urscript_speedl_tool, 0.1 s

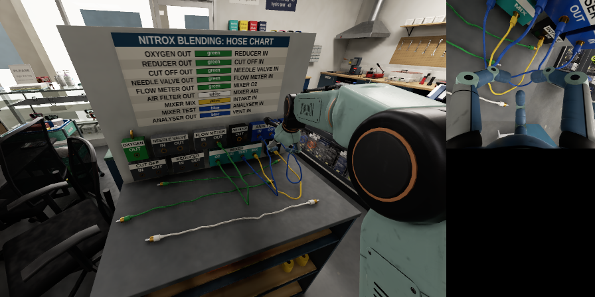R 247 356 589, 10 86 51, 93 -26 25, 36, tips 0 -26 133, 23 13 133, -22 13 133. Base. Head -17 32. Camera 562, 0 52 85, 100 0 0

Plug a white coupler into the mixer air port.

speedl(in_tool([-0.192, 0.031, 0.052, -0.50, -0.32, 1.02]), a=5)
rq_move(191)
set_thumb([0.000, 0.000, 0.000])
set_index([0.000, 0.000, 0.000])
set_middle([0.000, 0.000, 0.000])
set_base([0.000, 0.000, 0.00])
set_head([0.00, 0.00])
